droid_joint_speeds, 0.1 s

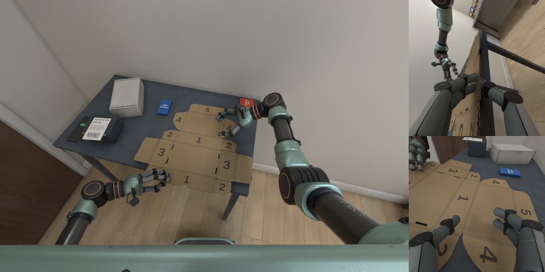R joints 35 3 56 57 -90 -7, 603 -71 835, 3 82 -58, 99 4 11, 59, tips 0 -39 145, 12 37 146, -12 38 147. L joints -19 23 95 105 -68 -82, 373 145 802, 30 -93 -20, -37 8 -93, 0, tips 0 8 144, 12 -5 145, -12 -8 146. Torso joints 694. Base. Head 0 55. Camera 125 1 1445, 57 0 -82, 0 -100 0

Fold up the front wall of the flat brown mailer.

[0.00, 0.01, -0.07, 0.01, 0.03, -0.06, 0.53, 0.000, 0.000, 0.000, 0.000, 0.000, 0.000, 0.000, 0.000, 0.000, -0.41, -0.28, 0.52, -0.40, 0.44, 0.46, 1.00, 0.000, 0.000, 0.000, 0.000, 0.000, 0.000, 0.000, 0.000, 0.000, 0.000, 0.000, 0.000, 0.00, 0.00, 0.00]
